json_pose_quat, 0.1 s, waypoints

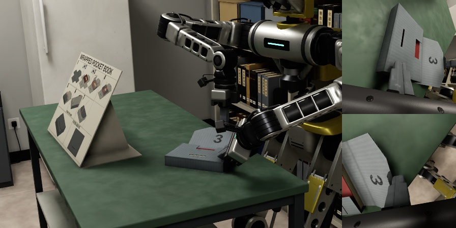R 337 9 51, 7 4 -100, -85 -52 -8, 0. L 486 196 46, 2 -81 -58, -71 -42 57, 0. Base. Camera 1334 1326 572, -50 -82 -28, -84 53 -5
{"right": {"position": [0.337, 0.009, 0.051], "rotation": [0.035, -0.873, 0.487, -0.023], "gripper": 0.000}, "left": {"position": [0.486, 0.196, 0.046], "rotation": [0.420, 0.822, -0.339, 0.183], "gripper": 0.000}, "base": [0.000, 0.000, 0.000]}

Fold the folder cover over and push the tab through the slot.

{"right": {"position": [0.370, 0.029, 0.099], "rotation": [0.104, -0.867, 0.483, -0.060]}, "left": {"position": [0.485, 0.195, 0.042], "rotation": [0.419, 0.823, -0.340, 0.176]}}
